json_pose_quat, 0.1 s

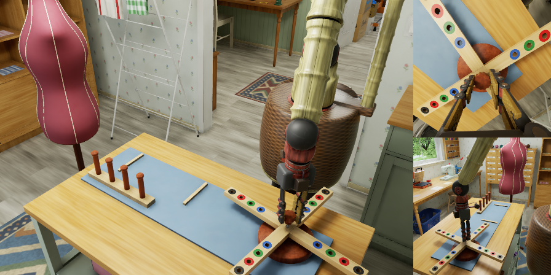R 525 127 117, 0 1 -100, -71 70 0, 34. Camera 1309 325 875, -72 -44 -54, -52 85 0
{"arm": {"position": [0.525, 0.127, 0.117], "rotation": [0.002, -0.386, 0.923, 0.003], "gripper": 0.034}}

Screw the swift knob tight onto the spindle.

{"arm": {"position": [0.525, 0.129, 0.116], "gripper": 0.020}}
